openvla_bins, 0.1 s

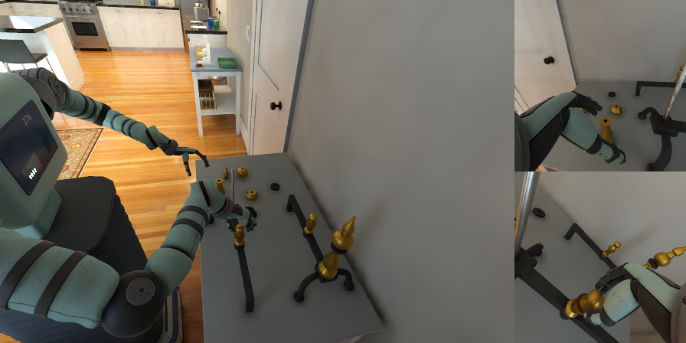R -56 180 743, -6 77 64, 98 -7 17, 37, tips 12 15 104, 18 64 105, 3 65 105. L -236 -11 926, 42 89 18, -68 44 -59, 73, tips 13 3 105, 18 -82 106, 3 -82 106. Base. Camera 1552, 6 -76 -64

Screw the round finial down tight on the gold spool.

128 128 128 131 97 103 120 128 128 128 128 129 128 128 128 128 128 128 128 128 128 128 229 128 128 128 128 128 128 128 128 128 128 128 128
